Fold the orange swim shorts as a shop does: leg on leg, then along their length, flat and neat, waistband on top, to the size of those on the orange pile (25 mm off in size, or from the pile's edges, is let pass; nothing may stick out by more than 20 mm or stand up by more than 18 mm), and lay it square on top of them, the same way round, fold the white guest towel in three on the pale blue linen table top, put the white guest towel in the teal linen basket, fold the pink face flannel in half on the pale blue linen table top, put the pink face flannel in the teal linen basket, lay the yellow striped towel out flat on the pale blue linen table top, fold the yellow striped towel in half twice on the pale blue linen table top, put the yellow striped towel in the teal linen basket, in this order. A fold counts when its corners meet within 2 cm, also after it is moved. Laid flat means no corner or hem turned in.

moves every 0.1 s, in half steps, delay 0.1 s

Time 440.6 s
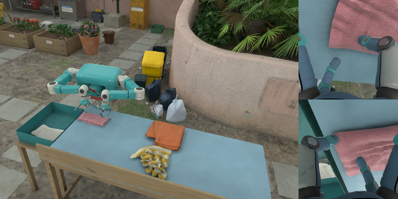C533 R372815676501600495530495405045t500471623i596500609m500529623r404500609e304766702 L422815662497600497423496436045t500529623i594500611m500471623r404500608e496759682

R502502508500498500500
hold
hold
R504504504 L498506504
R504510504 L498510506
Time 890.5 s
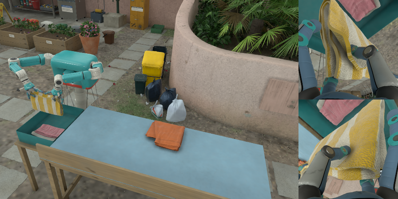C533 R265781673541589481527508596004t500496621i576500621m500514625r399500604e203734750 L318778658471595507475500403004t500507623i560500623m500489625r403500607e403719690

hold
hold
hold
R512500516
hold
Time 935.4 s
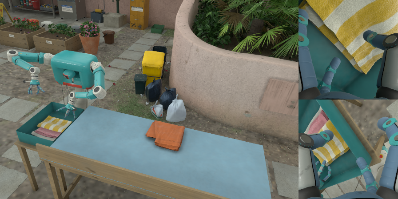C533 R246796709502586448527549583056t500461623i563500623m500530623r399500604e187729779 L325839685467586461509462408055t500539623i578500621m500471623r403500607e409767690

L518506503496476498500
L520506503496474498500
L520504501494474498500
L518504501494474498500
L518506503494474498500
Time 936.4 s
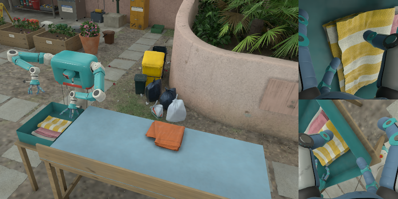C533 R246796709502586448527549583056t500461623i563500623m500530623r399500604e187729779 L336840683491582443549454426055t500539623i578500621m500471623r403500607e406776693

L512504504496484498500
L508504504496488498500
hold
L502502504
L502502506500500500500
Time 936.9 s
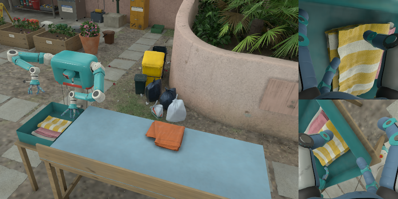C533 R246796709502586448527549583056t500461623i563500623m500530623r399500604e187729779 L338840682499580440558451435055t500539623i578500621m500471623r403500607e405779694

hold
L500502504
L498504502502502498500
L498504500506502500500
L498504500510504500500
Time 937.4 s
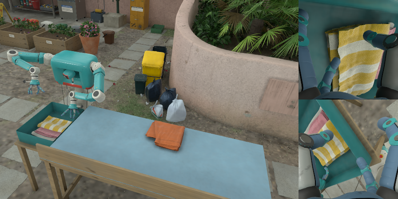C533 R246796709502586448527549583056t500461623i563500623m500530623r399500604e187729779 L338841682499580440558452434055t500539623i578500621m500471623r403500607e405779694

L496504498512506500500e498480492
L496504498512506500500
L496506498512504500500
L496506498514504500500
L496504496514506500500
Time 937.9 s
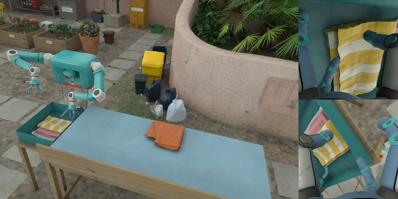C533 R246796709502586448527549583056t500461623i563500623m500530623r399500604e187729779 L337842680497586449556459428055t500539623i578500621m500471623r403500607e407775693

L496504496514506500500
L496506498514506500500
L496506498514506500500
L496506498512506500500
L496506496512506498500
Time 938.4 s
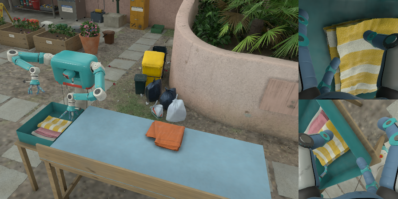C533 R246796709502586448527549583056t500461623i563500623m500530623r399500604e187729779 L336843678494592461552470420055t500539623i578500621m500471623r403500607e409772692

L496504498514506498500
L496504498514504500500
L496504498512504500500
L498504498510504500500
L498504500506504500500
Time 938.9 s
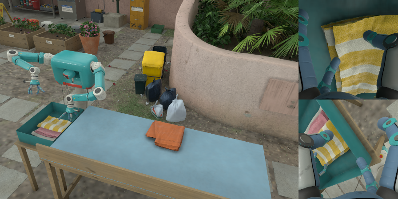C533 R246796709502586448527549583056t500461623i563500623m500530623r399500604e187729779 L334844677493596473548479415055t500539623i578500621m500471623r403500607e409770691

hold
L500502506502500500500
hold
hold
hold
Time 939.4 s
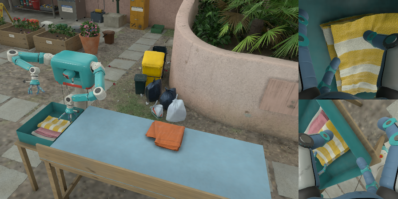C533 R246796709502586448527549583056t500461623i563500623m500530623r399500604e187729779 L334844676492597477547483413055t500539623i578500621m500471623r403500607e409770691

hold
L502502506
hold
L502502506
hold
L502502506
hold
L500500506500502498500
L498498506498506500500
L494494504498510502500
L492492504498512502500
L490488504496514502500
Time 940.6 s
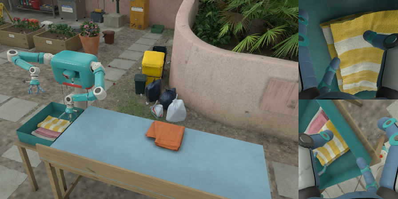C533 R246796709502586448527549583056t500461623i563500623m500530623r399500604e187729779 L333843676491597476543482412055t500539623i578500621m500471623r403500607e409769691

L488488506496516504500
L486488504496518504500
L486488504496518504500
L488488506496520504500
L488490508496520506500
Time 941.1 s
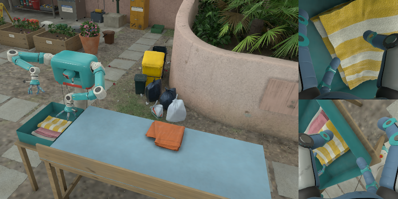C533 R246796709502586448527549583056t500461623i563500623m500530623r399500604e187729779 L329839676483595475530481407055t500539623i578500621m500471623r403500607e409767690

L490494506496518504500
L492498506496518504500
L492500508496520504500
L492502508498522504500
L492504510498522504500
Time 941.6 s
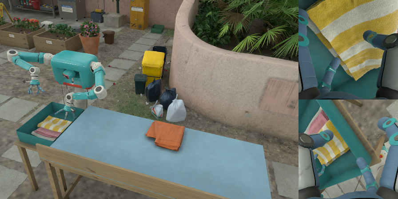C533 R246796709502586448527549583056t500461623i563500623m500530623r399500604e187729779 L326837676474593476514479403055t500539623i578500621m500471623r403500607e411766690

L492504510498520504500
L492504510498522502500
L494504510498522502500
L494504510498522504500
L496506510498522504500
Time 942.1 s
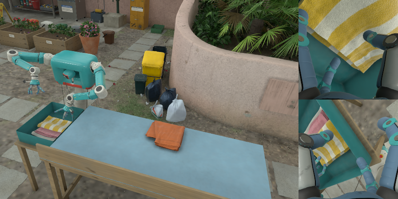C533 R246796709502586448527549583056t500461623i563500623m500530623r399500604e187729779 L323838678466592480495477403055t500539623i578500621m500471623r403500607e412765691

L496506510498520502500
L496506510498520502500
L498506510498520502500
L500506510498520502500
L502508510498514502500
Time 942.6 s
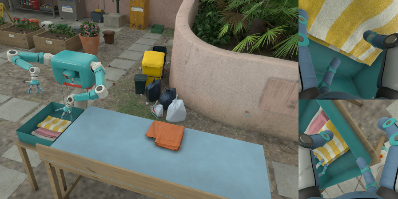C533 R246796709502586448527549583056t500461623i563500623m500530623r399500604e187729779 L322838679459590486477475406055t500539623i578500621m500471623r403500607e413764691

L502508510
L504510510
L502512510
L502514510
L502514508
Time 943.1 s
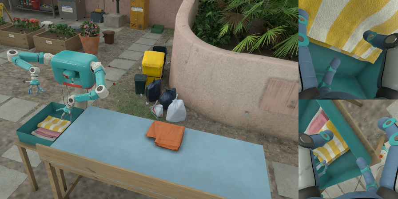C533 R246796709502586448527549583056t500461623i563500623m500530623r399500604e187729779 L322840679457590488472474408055t500539623i578500621m500471623r403500607e414765691

L502514508
L502512510
L502510510
L502510510
hold
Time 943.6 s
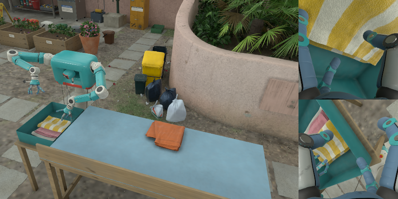C533 R246796709502586448527549583056t500461623i563500623m500530623r399500604e187729779 L322842679457590488472474408055t500539623i578500621m500471623r403500607e414766691

hold
hold
hold
hold
L502502506
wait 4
L504504512
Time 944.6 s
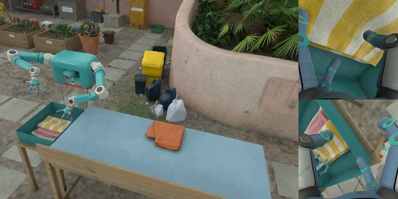C533 R246796709502586448527549583056t500461623i563500623m500530623r399500604e187729779 L322843679457590488472474408055t500539623i578500621m500471623r403500607e413767691

hold
L504506514
L504504514
L504504514
L502504514
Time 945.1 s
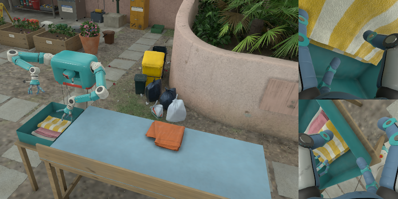C533 R246796709502586448527549583056t500461623i563500623m500530623r399500604e187729779 L322843680457590488472474408055t500539623i578500621m500471623r403500607e414767692

L502504514
L504504514
hold
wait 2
L502506510
L502508510
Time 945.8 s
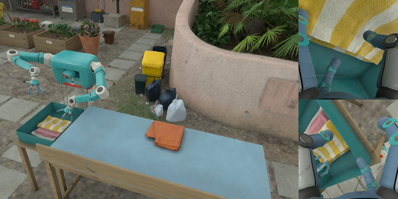C533 R246796709502586448527549583056t500461623i563500623m500530623r399500604e187729779 L322843681457590488472474408055t500539623i578500621m500471623r403500607e414767692

hold
L502508508
hold
L502506510
L504504512
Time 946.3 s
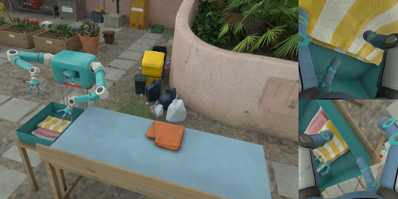C533 R246796709502586448527549583056t500461623i563500623m500530623r399500604e187729779 L322844681457590488472474408055t500539623i578500621m500471623r403500607e414768692

L504504512
L504504512
L502504512
L504504512
L504504512
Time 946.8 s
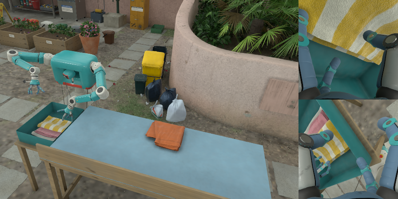C533 R246796709502586448527549583056t500461623i563500623m500530623r399500604e187729779 L323844682457590488472474408055t500539623i578500621m500471623r403500607e415768692

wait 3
L502504510
L502506510
hold
L502506510
L502506512
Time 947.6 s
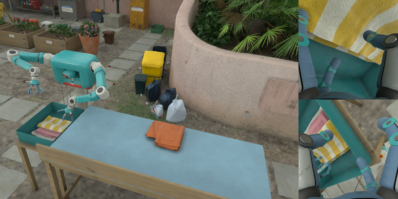C533 R246796709502586448527549583056t500461623i563500623m500530623r399500604e187729779 L323844682457590488472474408055t500539623i578500621m500471623r403500607e415769692

hold
L504504512
L504504512
L504504512
L502504512
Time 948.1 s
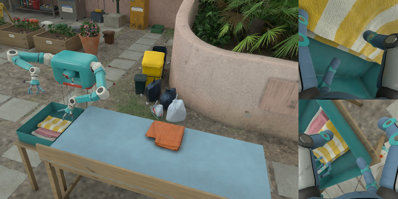C533 R246796709502586448527549583056t500461623i563500623m500530623r399500604e187729779 L323845683457590488472474408055t500539623i578500621m500471623r403500607e415769692

hold
hold
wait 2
L502506510
hold
L502506508
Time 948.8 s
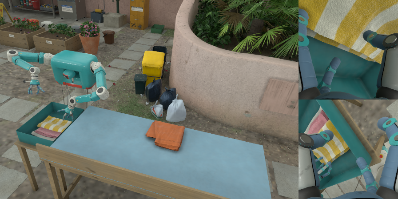C533 R246796709502586448527549583056t500461623i563500623m500530623r399500604e187729779 L323845684457589488472474408055t500539623i578500621m500471623r403500607e415769693

L502506508
L504506510
L504504512
L504504512
L502504512
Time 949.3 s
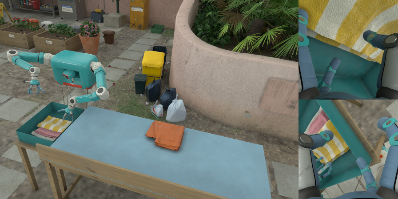C533 R246796709502586448527549583056t500461623i563500623m500530623r399500604e187729779 L323845684457589488472474408055t500539623i578500621m500471623r403500607e415770693

L502504512
L502504512
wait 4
L502504510
L502504512
hold
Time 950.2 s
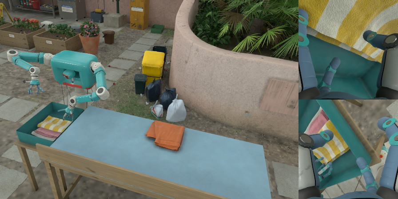C533 R246796709502586448527549583056t500461623i563500623m500530623r399500604e187729779 L323845685457589488472474408055t500539623i578500621m500471623r403500607e415770693

L504504512
hold
L504504510
L502504510
hold
hold
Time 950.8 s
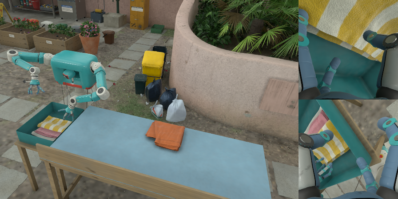C533 R246796709502586448527549583056t500461623i563500623m500530623r399500604e187729779 L323845686457589488472474408055t500539623i578500621m500471623r403500607e415770693

L502504510
hold
L502500510
L502496508
L502494508
L502494510
L504498512
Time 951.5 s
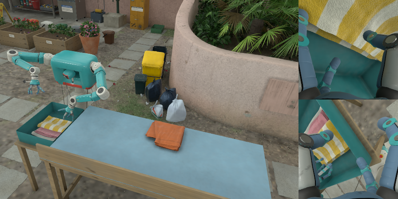C533 R246796709502586448527549583056t500461623i563500623m500530623r399500604e187729779 L323844686457589488472474408055t500539623i578500621m500471623r403500607e415770693

L504502512
L507504516502498498500
L507504520
L509504524502498498500
L509504522502498498500
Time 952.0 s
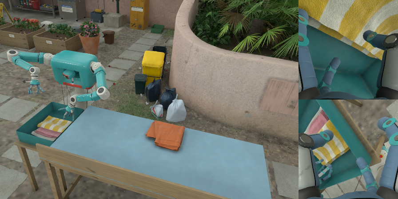C533 R246796709502586448527549583056t500461623i563500623m500530623r399500604e187729779 L324843687457590488473475407055t500539623i578500621m500471623r403500607e416770693

L507504520502498498500
L507506520502498498500
L507510518502496498500
L507514518
L505516516502498498500
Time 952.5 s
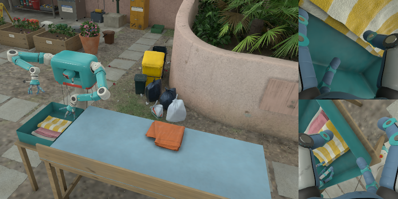C533 R246796709502586448527549583056t500461623i563500623m500530623r399500604e187729779 L325844691458590488476476406055t500539623i578500621m500471623r403500607e417771694

L504518514502498498500
L504516510
L502516508
L502516508
L502514510
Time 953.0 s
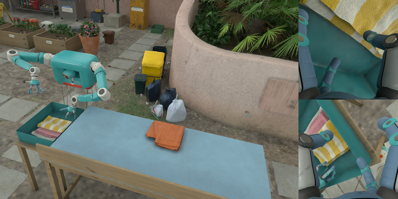C533 R246796709502586448527549583056t500461623i563500623m500530623r399500604e187729779 L326847692459590488478477405055t500539623i578500621m500471623r403500607e417774695

L502512508
L502510508
L502508508
hold
hold
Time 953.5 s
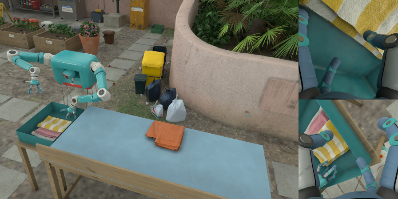C533 R246796709502586448527549583056t500461623i563500623m500530623r399500604e187729779 L326849692459590488478477405055t500539623i578500621m500471623r403500607e417775695

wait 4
L504504510
hold
hold
hold
L500506506
hold
L500506504
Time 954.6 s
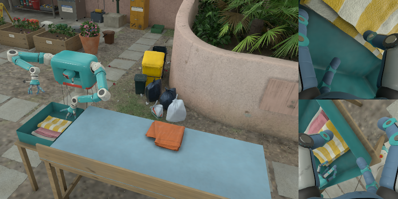C533 R246796709502586448527549583056t500461623i563500623m500530623r399500604e187729779 L326849692459590488478477405055t500539623i578500621m500471623r403500607e417775695

hold
L500504504
L500504504
L500504502
L500504502
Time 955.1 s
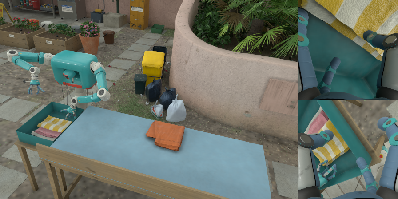C533 R246796709502586448527549583056t500461623i563500623m500530623r399500604e187729779 L325850691459590488478477405055t500539623i578500621m500471623r403500607e416775695

L500504504
L500504504
L502504504
L502504504
hold
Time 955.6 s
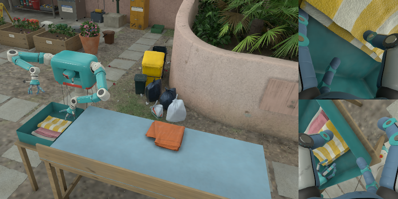C533 R246796709502586448527549583056t500461623i563500623m500530623r399500604e187729779 L325850690459590488478477405055t500539623i578500621m500471623r403500607e416775695

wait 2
L502504508
L500504506
L500502504
hold
L502504506
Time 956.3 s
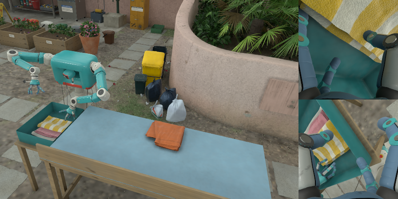C533 R246796709502586448527549583056t500461623i563500623m500530623r399500604e187729779 L325850689459590488478477405055t500539623i578500621m500471623r403500607e416774695

L502504506
hold
L502504508
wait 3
L504504512
L504504514
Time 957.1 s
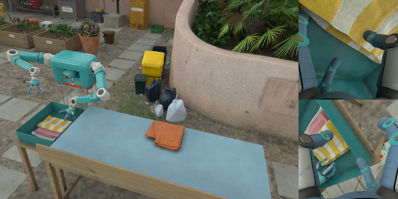C533 R246796709502586448527549583056t500461623i563500623m500530623r399500604e187729779 L325850689459590488478477405055t500539623i578500621m500471623r403500607e416774694

L504504514
L504504514
L504504514
L504502512
L504502512
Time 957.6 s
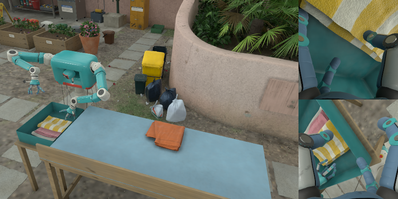C533 R246796709502586448527549583056t500461623i563500623m500530623r399500604e187729779 L325850690459590488478477405055t500539623i578500621m500471623r403500607e416775695

L504502514
L504502514
L504502512
L502502510
L502502510
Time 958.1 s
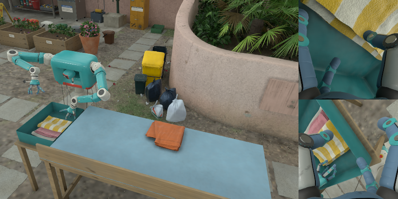C533 R246796709502586448527549583056t500461623i563500623m500530623r399500604e187729779 L325849691459590488478477405055t500539623i578500621m500471623r403500607e417775695

hold
hold
hold
L502500506500498498500
L502496504500494496500
L502492504500492496500
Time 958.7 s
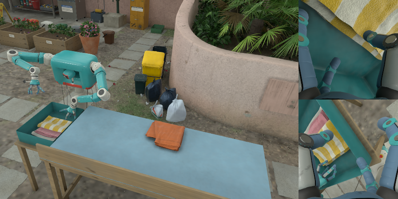C533 R246796709502586448527549583056t500461623i563500623m500530623r399500604e187729779 L325849692459590487479477405055t500539623i578500621m500471623r403500607e417775695

L502490504500490496500
L502488502500488494500
L500486500500486492500
L500488500500486492500
L502494498500484494500
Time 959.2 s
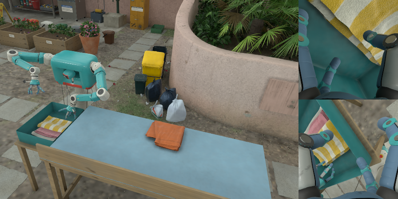C533 R246796709502586448527549583056t500461623i563500623m500530623r399500604e187729779 L326845690464592483489477403055t500539623i578500621m500471623r403500607e415773694

L504498498500484494500
L504502498502484494500
L504504496502484496500
L504504496502484496500
L506502496504484494500
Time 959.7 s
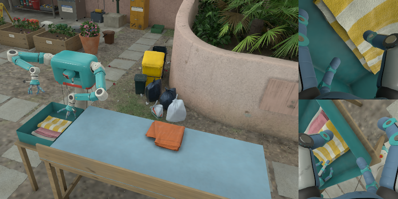C533 R246796709502586448527549583056t500461623i563500623m500530623r399500604e187729779 L326843687471593478503478402055t500539623i578500621m500471623r403500607e412774693

L506502494504484494500
L508504494502484496500
L508504494502484496500
L510502494502484496500
L510502494502484494500
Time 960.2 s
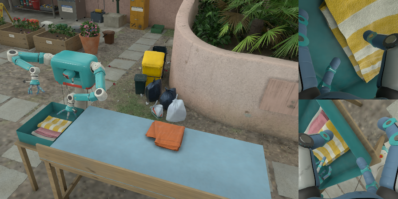C533 R246796709502586448527549583056t500461623i563500623m500530623r399500604e187729779 L328844684478595477517480403055t500539623i578500621m500471623r403500607e411774693

L510504494502484494500
L510502492502484496500
L510502492504484496500
L512504492504484496500
L512502492502484496500
